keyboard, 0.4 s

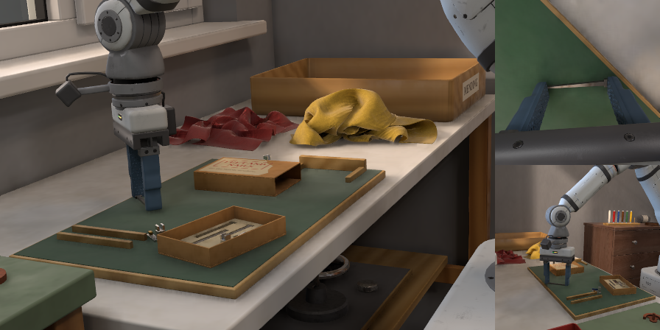R -152 296 1046, 0 100 0, -37 0 93, 62. Camera 321, -1 25 97, 100 6 0

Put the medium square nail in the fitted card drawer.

> d4 r32 s6 e2 x2
